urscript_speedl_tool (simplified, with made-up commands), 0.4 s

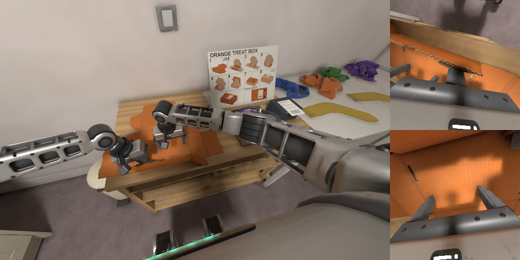R -108 502 339, -2 100 6, -97 0 -25, 100. L -195 492 240, 33 94 8, -92 34 -21, 0. Base. Head -15 50. Camera 517, 0 77 64, 100 0 0

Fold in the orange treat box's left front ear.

right: speedl(in_tool([0.000, 0.000, 0.000, 0.00, 0.00, 0.00]), a=5)
right: rq_move(23)
left: speedl(in_tool([-0.038, 0.035, -0.014, 0.00, 0.00, 0.00]), a=5)
left: rq_move(255)
set_base([0.000, 0.000, 0.000])
set_head([0.00, 0.00])
